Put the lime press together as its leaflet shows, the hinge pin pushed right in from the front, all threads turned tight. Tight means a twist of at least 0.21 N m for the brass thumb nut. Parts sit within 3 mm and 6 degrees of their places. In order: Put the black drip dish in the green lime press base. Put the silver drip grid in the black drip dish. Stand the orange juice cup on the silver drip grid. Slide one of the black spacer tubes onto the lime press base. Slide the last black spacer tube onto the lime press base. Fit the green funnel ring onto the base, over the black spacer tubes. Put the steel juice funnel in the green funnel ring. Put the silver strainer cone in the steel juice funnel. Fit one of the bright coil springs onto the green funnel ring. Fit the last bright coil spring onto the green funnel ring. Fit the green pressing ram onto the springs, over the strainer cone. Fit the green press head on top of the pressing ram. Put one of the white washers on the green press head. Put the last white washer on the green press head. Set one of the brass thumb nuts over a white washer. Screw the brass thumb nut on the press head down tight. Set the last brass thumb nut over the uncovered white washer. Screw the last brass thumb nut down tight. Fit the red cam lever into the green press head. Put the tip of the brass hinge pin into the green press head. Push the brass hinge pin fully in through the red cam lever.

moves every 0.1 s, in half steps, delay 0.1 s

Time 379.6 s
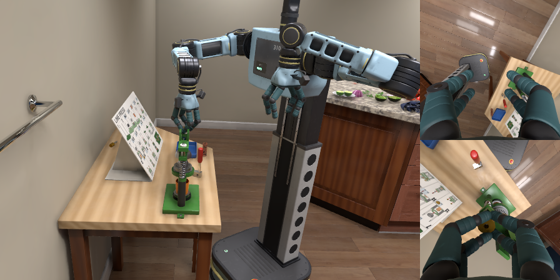C523 R484606526500600500576500436002t520493624i519510630m481508629r481495624e476551603 L558573486501600500407501464054t518535631i519465631m481464631r481535631e627537462

Rt498481506i500507502m500514503
Rt499501500i500489496m500499498r500494503
Rt499518494i500471486m500480489r500517493
Rt500529487i500461474m500465476r500535480
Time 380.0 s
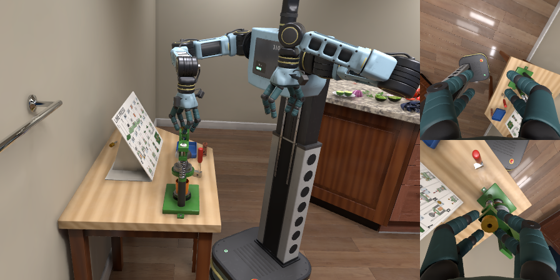C523 R483606527500600500576500436021t519478629i519515631m481514630r481483628e476551603 L558573487501600500407501464054t518535631i519465631m481464631r481535631e627537462

Rt500524487i500466474m500465474r500533478
R501494504t500516493i500473482m500474483r500523486
R497482506499492501500t499510496m500475484
R494466511500490500500t499502501i500481488m500479487r500519490
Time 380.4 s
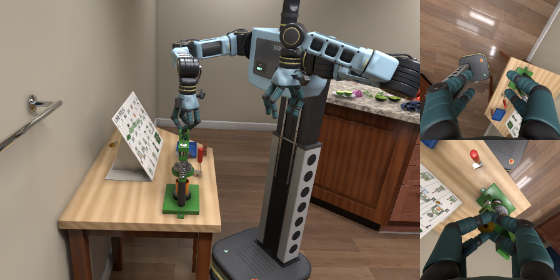C523 R484606526500600500577500436000t519497622i519502626m481503626r481493625e476551603 L559573486501600500407501464054t518535631i519465631m481464631r481535631e628537463

R493442510t499500502i500485492m500484492r500513495
R494422508t500497504i500491496m500489495r500505500
R504422513t500488507i500514504m500514504r500488507
R512432522i500513503m500513503
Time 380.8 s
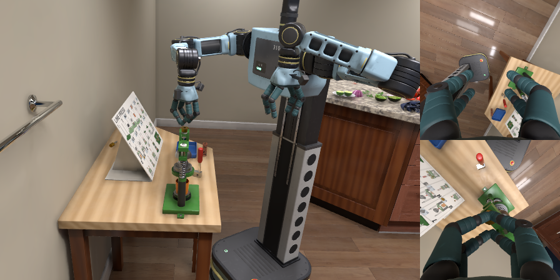C523 R483598527500600500579500439000t519493626i519504628m481504628r481494626e475548603 L558573487501600500407501464054t518535631i519465631m481464631r481535631e627537462

R520456533m500510502
R514478530i500505501m500505501
R509492522
R502498511500500500500
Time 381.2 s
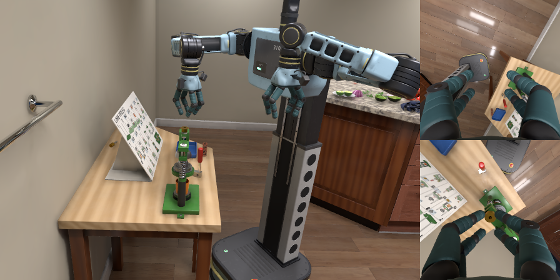C523 R486591531500600500579500439016t519484631i519516631m481515631r481484631e474544606 L558573487501600500407501464054t518535631i519465631m481464631r481535631e628537463

hold
hold
hold
B499499500
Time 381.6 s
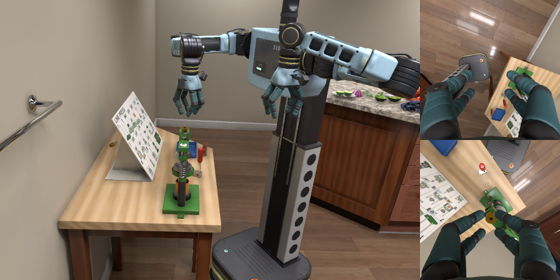C523 R486591531500600500579500439016t519484631i519516631m481516631r481484631e474544607 L558573487501600500407501464054t518535631i519465631m481464631r481535631e628537463

B495496502
B487490506
B477483510
B468476514
